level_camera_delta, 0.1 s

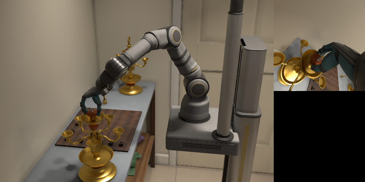R -185 566 1055, -1 100 -2, -92 0 38, 39, tips 13 13 104, 20 64 105, 5 65 105. Base. Camera 857, -1 42 91, 100 2 0

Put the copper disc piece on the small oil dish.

R500503500500500500485t501513499i499493499m500493498 B500500500
